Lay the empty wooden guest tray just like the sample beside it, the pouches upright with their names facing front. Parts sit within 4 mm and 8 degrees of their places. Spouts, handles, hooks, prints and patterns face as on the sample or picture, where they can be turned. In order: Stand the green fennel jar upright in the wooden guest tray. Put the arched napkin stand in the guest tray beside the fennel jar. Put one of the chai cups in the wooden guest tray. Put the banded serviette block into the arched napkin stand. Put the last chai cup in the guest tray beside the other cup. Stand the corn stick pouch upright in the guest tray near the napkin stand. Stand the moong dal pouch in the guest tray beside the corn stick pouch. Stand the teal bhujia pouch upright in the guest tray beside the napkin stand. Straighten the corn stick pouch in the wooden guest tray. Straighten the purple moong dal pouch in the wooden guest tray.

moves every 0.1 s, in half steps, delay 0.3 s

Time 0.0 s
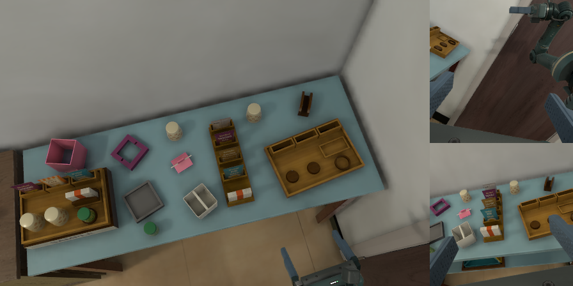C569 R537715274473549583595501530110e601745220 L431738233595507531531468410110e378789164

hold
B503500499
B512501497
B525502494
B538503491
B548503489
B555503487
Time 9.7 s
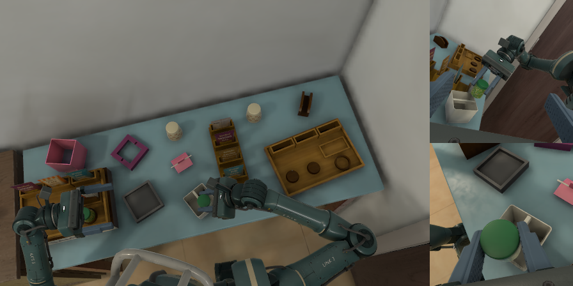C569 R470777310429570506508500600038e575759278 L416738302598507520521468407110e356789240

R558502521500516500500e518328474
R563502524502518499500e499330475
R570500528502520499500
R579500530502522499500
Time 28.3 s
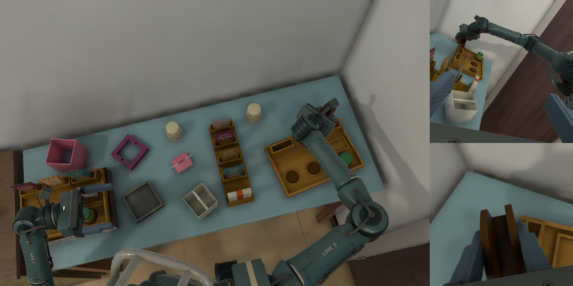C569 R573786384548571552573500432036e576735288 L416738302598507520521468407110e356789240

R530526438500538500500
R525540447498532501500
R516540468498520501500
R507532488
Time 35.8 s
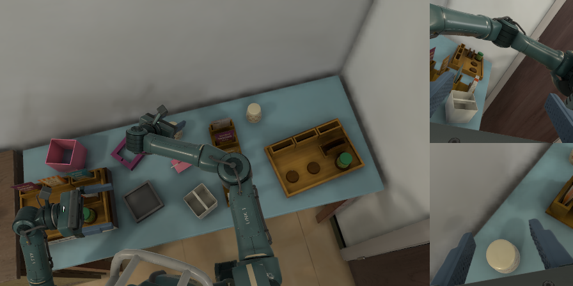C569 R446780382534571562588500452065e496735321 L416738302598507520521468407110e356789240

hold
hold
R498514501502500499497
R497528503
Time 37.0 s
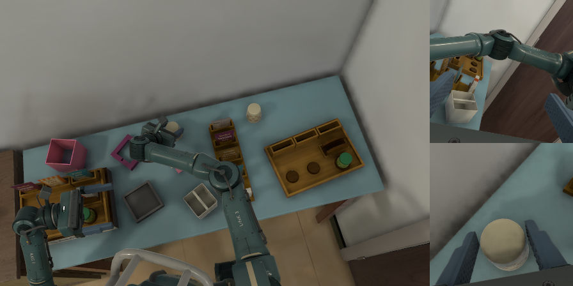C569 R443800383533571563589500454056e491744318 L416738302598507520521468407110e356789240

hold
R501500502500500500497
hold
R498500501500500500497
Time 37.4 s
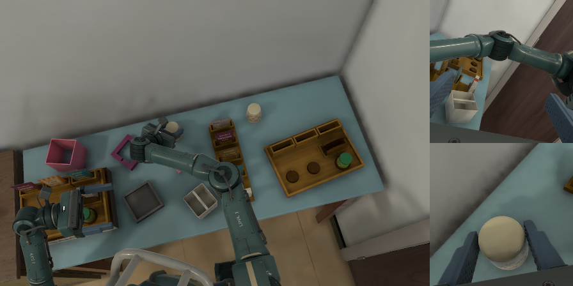C569 R443801383533571563589500454053e491745318 L416738302598507520521468407110e356789240

hold
hold
hold
R500486500
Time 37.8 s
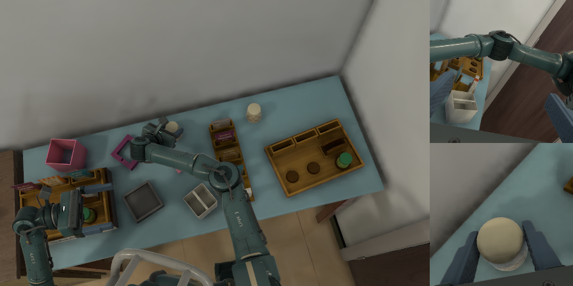C569 R443801383533571563589500454050e491745318 L416738302598507520521468407110e356789240

R500470500
R502440501
R506416498500496500500
R517394493500492500500
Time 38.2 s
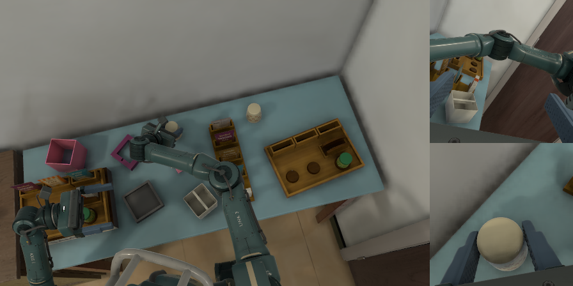C569 R443799383533571563589500454050e491744318 L416738302598507520521468407110e356789240

R532388487500486500500
R555404480500474500500
R575432473500464500500
R588464467498460501500
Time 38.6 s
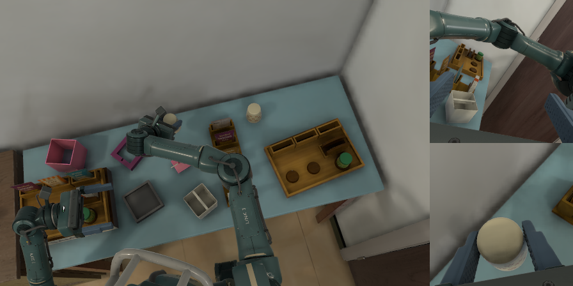C569 R445780382530571564591500458050e497736321 L416738302598507520521468407110e356789240

R589488463498458501500
R589498462500458500500
R589498462500458500500e641498442
R591498460500458500500e639496424
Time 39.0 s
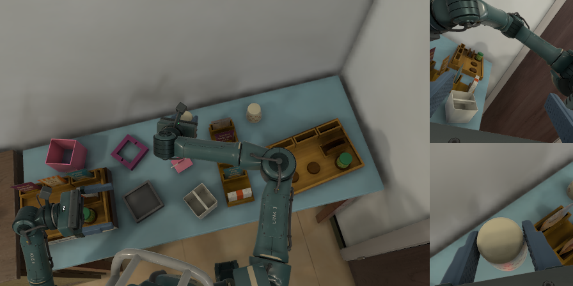C569 R459767377514571569598500480050e524727322 L416738302598507520521468407110e356789240

R590498458500458500500e628500410
R588500459498458501500e616506397
R589498461498458501500e603504386
R590498458500458500500
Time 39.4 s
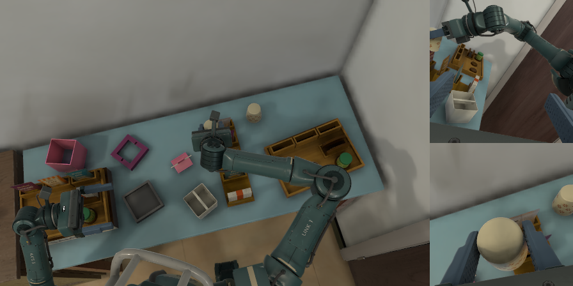C569 R481766367489570570599500515050e555727309 L416739302598507520521468407110e356789240

R590498458499458498500
R592498458499458498500
R592496458500458500500
R592496458500456500500
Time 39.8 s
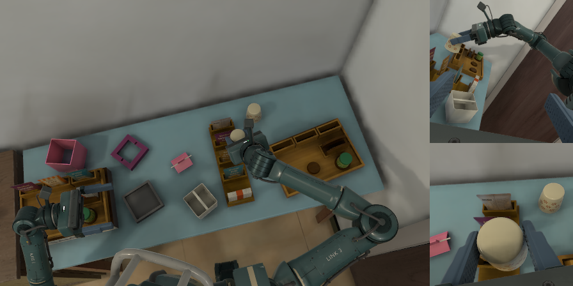C569 R500766358467570563589500546050e578728285 L416738302598507520521468407110e356789240

R591498456500456500500
R589508456500456500500e507510436
R587522455500458500500e503514451
R576554460500462500500e502512468
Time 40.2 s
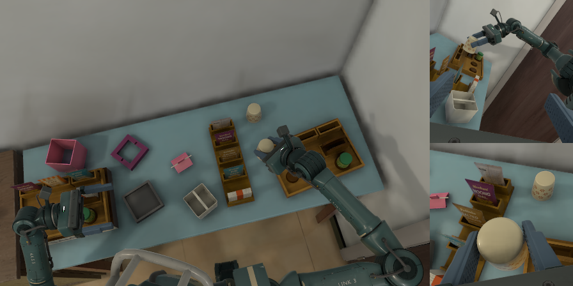C569 R520765349450570550570500571050e588729261 L416738302598507520521468407110e356789240

R561586466499468498500
R538600479499480498500
R518594491501490498500
R505568496
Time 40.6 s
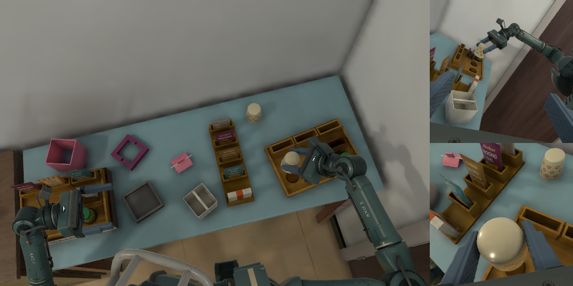C569 R538774340437570534547500588050e589731249 L416738302598507520521468407110e355789240

R501540498
R502518499
R500504500
hold
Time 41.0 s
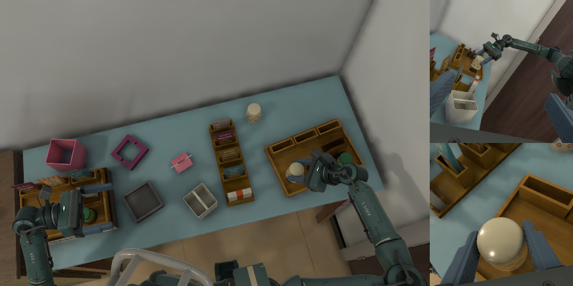C569 R541791338436570530541499591050e589731251 L416738302598507520521468407110e355789240

hold
R496502501499500502500
R494508500499502502500
R494514500
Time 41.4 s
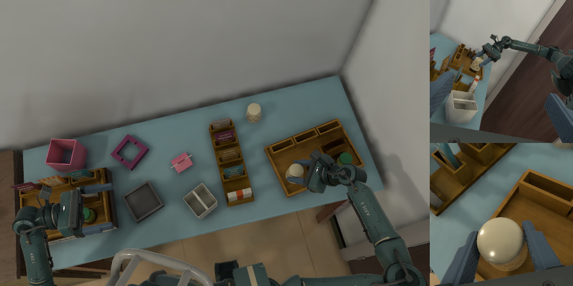C569 R541793338436571530541499591050e589731252 L416738302598507520521468407110e355789240

R496518499
R500516500
R500510500
R500506500
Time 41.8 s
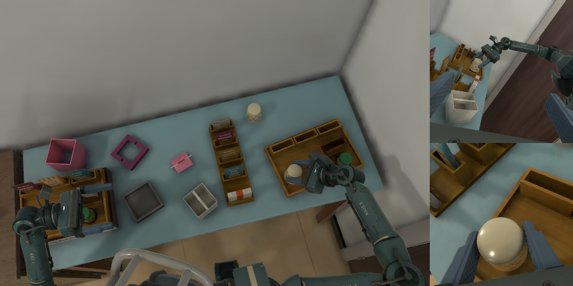C569 R540795338435570530542500591050e589731252 L416738302598507520521468407110e355789240

R500504500
hold
hold
R500500500500500500514
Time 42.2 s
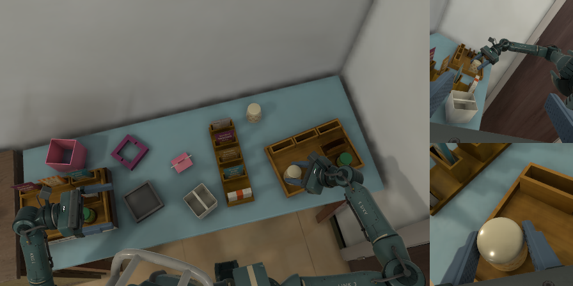C569 R540797338435570530542500591050e589731253 L416738302598507520521468407110e355789240

hold
hold
hold
hold
R500490500
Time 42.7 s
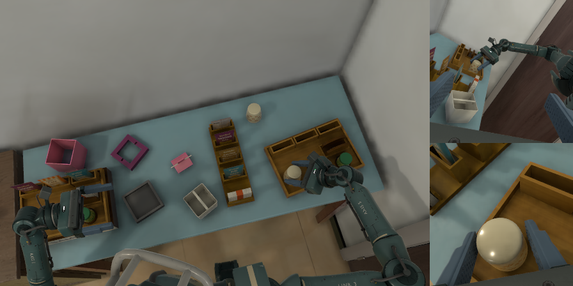C569 R540797338435570530542500591060e589731254 L416738302598507520521468407110e355789240

R500474500
R496452499500498500500
R486436496501494502468
R461440486500484500500
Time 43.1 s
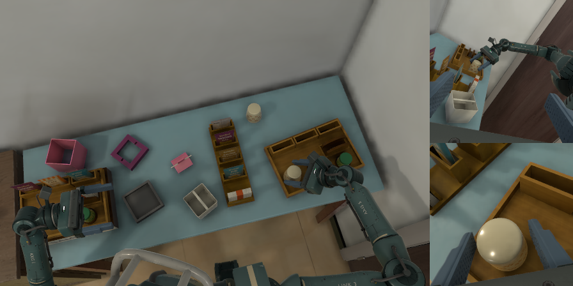C569 R540796338435570530542500591064e589731253 L416738302598507520521468407110e355789240

R437456474500474500500e496506509
R423476470500468500500
R422492468500466500500
R422502466500464500500
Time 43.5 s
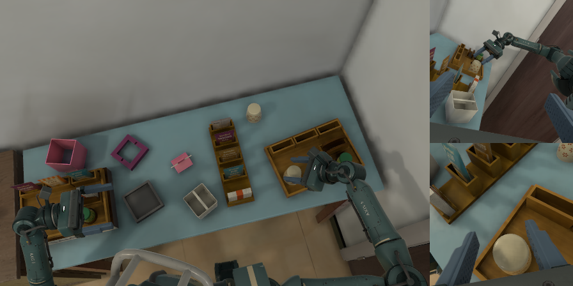C569 R536785337434570526537500593052e589730251 L416738302598507520521468407110e356789240

R422504466500464500500
R424504465500466500500
R426502467500468500500
R432502471500470500500
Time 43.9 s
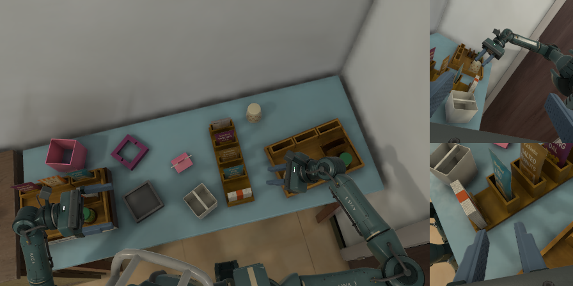C569 R520782330430570509512500599032e588731257 L416738302598507520521468407110e356789240

R439502476500472500500
R457502481501480502500
R474500489501488502500
R488500495
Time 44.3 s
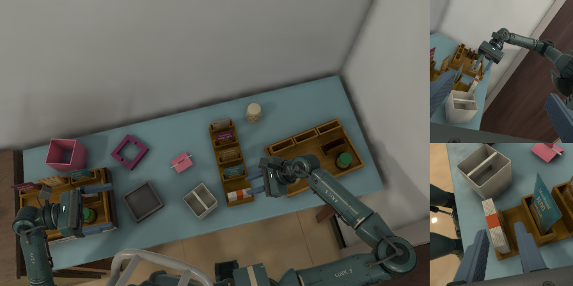C569 R504783323430571492488500599032e586730268 L416738302598507520521468407110e355789240

hold
hold
R502500499
R500502500500500500497
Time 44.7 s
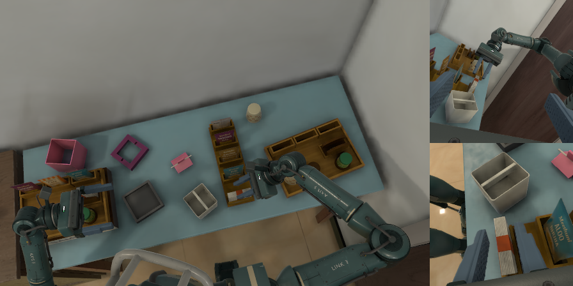C569 R497783320431570484477499597032e584730273 L416738302598507520521468407110e355789240

R498512499499500498500
R497524497498500499497
R497538497
R500546500500500500497
R500540500
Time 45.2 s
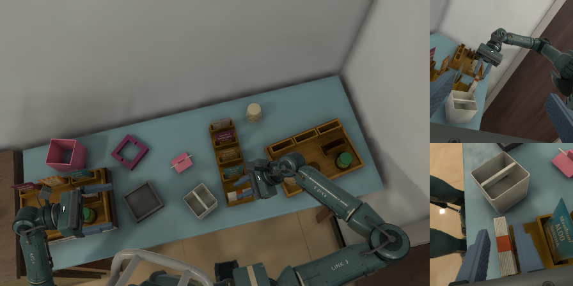C569 R497784320431571484477500597029e584730273 L416738302598507520521468407110e355789240

R500526500
R500512500
hold
hold
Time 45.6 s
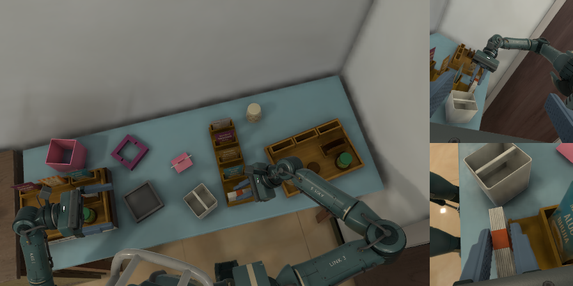C569 R497792319431571484477501597023e583731276 L416738302598507520521468407110e355789240

R500500500500500500497
R500500500500500500496
hold
R500500500500500500497
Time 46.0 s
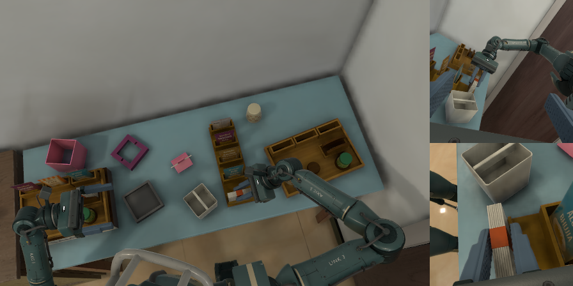C569 R497794319431571484477500597023e583732276 L416738302598507520521468407110e355789240

hold
R500500500500500500497
hold
hold
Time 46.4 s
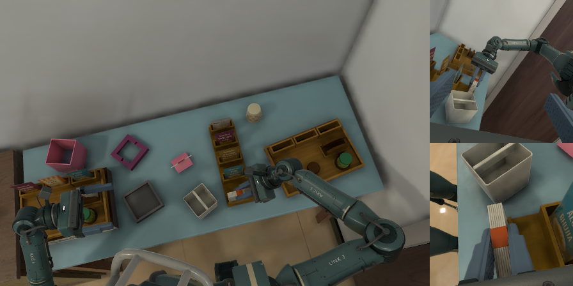C569 R497794319431571484477500597016e583732276 L416738302598507520521468407110e355789240

R500500500500500500508
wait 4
R500488500
R500470500
R501442502500502500500
R505420505500508500500
R521408515500524500500
R537412527500542500500
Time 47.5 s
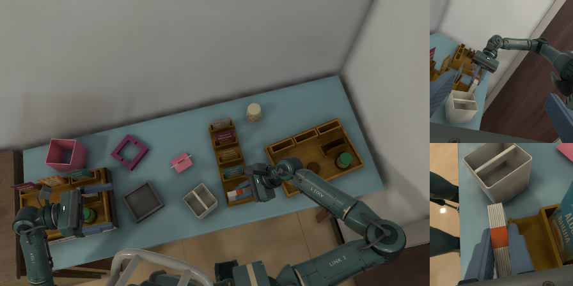C569 R497791319431571484477500597016e583731275 L416738302598507520521468407110e355789240

R550446538500556500500
R557482542500564500500e515512429 Le500500500
R562500543500566500500
R564506542500568500500
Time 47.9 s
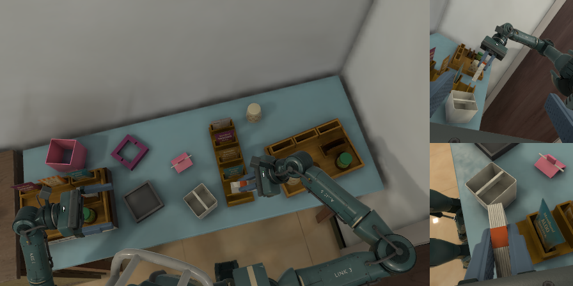C569 R501773323430571497495500600016e586729266 L416738302598507520521468407110e356789240

R566510542500568500500
R568508541502568499500
R569508539500566500500
R569508539500566500500e498500480
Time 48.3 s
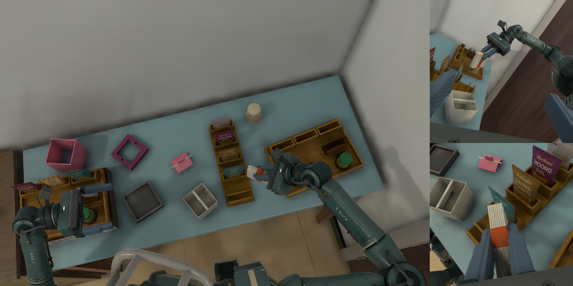C569 R514771332436571530543501590016e589731252 L416738302598507520521468407110e356789240

R569508539499568498500e500502492
R571508538499568498500e499502504
R570508536500568500500
R572508534500570500500
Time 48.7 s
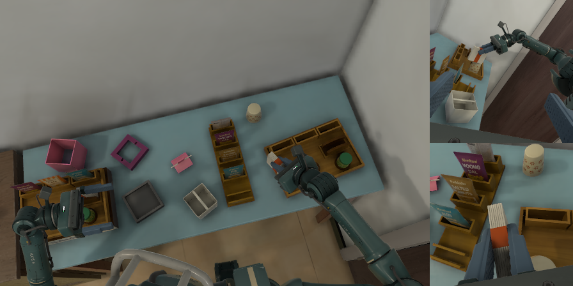C569 R529773341458571557581500559016e589731244 L416738302598507520521468407110e356789240

R573508531500570500500
R573506531502568499500
R573506529499568498500
R570508528499568498500
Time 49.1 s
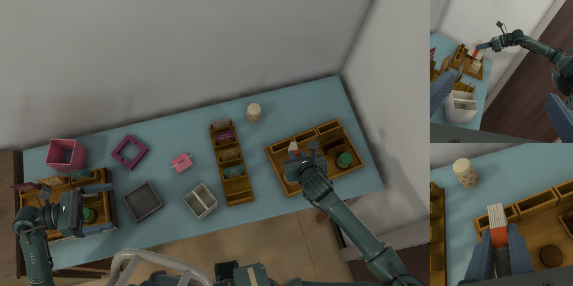C569 R544775348491571570599500512016e589731247 L416738302598507520521468407110e356789240

R570508526500568500500
R569508524500568500500
R569506522500568500500
R566506521502566499500
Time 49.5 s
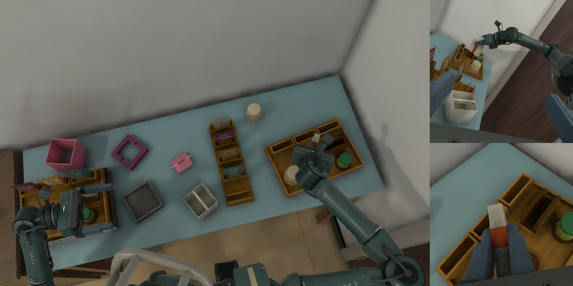C569 R560776355527571565592500462016e588730258 L416738302598507520521468407110e356789240

R557506519502560499500
R548506516499550498500
R532504510499534498500
R520502505500520500500
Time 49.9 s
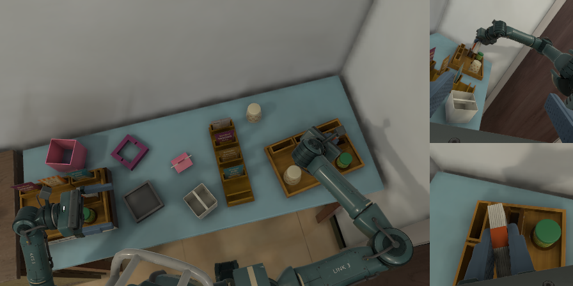C569 R575778360555571544562500422016e584729273 L416738302598507520521468407110e356789240

R509500502500510500500
hold
R500500500
hold
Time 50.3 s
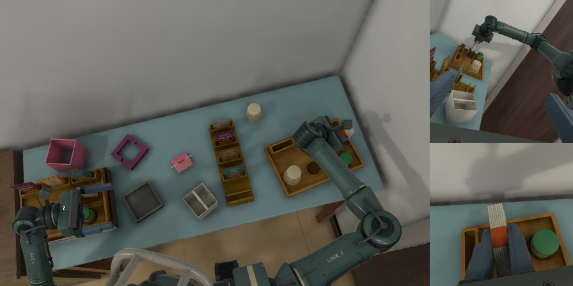C569 R583779363565571527538500408016e580729282 L416738302598507520521468407110e356789240

hold
R499506502498498501500
R497510505496496499500
R497518503496498499500
R498524501
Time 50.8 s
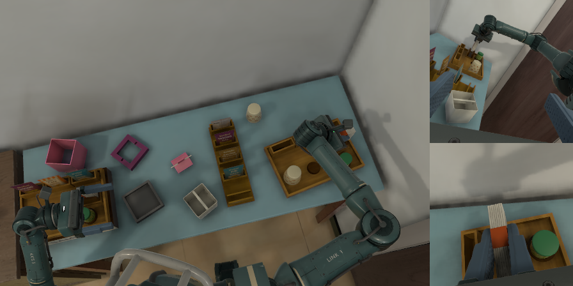C569 R583779363566571526537500407016e580729282 L416738302598507520521468407110e356789240

R500526500e498498507
R500528500500498500500
R500526500
R500528500
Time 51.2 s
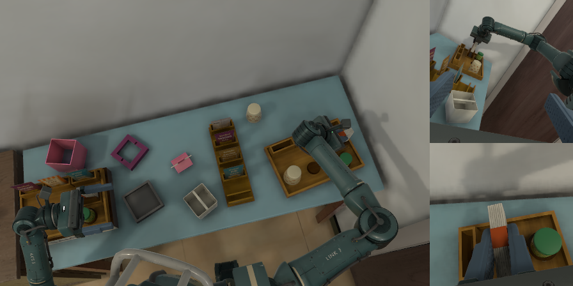C569 R583782363565571525538497407016e579730283 L416738302598507520521468407110e356789240

R500522500
R500518500
R500510500
R500506500
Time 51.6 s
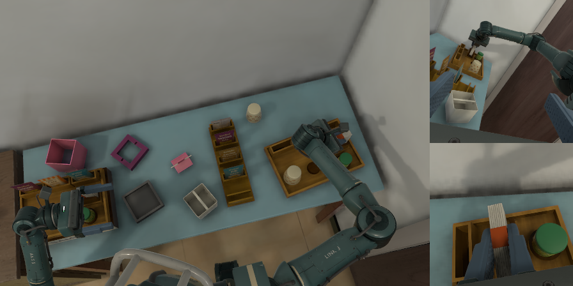C569 R583788363565571525539497408016e579730284 L416738302598507520521468407110e356789239

hold
hold
R500504500498500501514
hold
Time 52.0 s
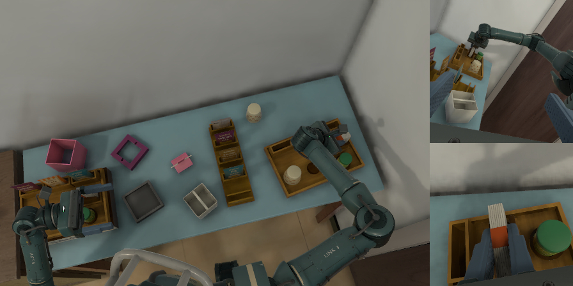C569 R583791363565571525539498408016e578731285 L416738302598507520521468407110e356789239

hold
hold
R500492500
R500478500
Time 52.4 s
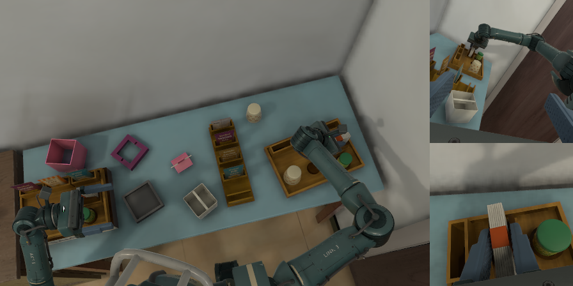C569 R583791363566571525538497408027e578731285 L416738302598507520521468407110e356789239

R493456504
R480436510501496502500
R451442526499490502535
R415470545497482503500e471488545 Le498500501
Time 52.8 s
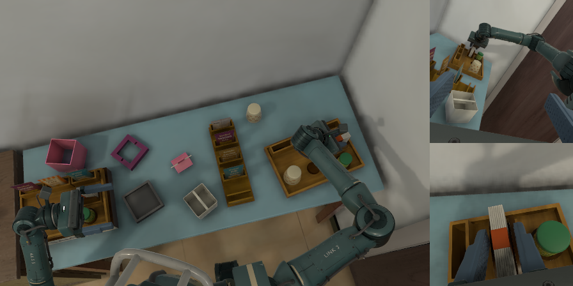C569 R583789363565571525539497408030e578731285 L416738302598507520521468407110e356789240

R388498559497476505500e455492562
R382514562497474505500e449498564
R384522560497476505500e443502564
R382526560498476507500e438504561
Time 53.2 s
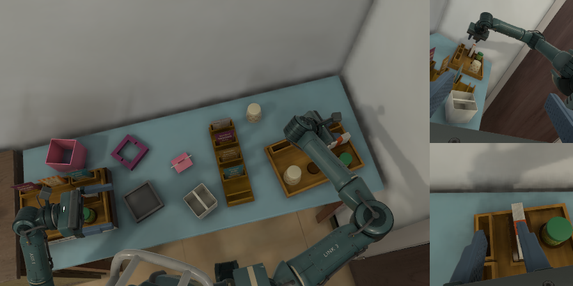C569 R572779369562573529546497411041e576728289 L417738302598507520521468407110e356789239

R382526560498474507500
R382524560498474507500
R389522556500476506500
R403520548499478504500
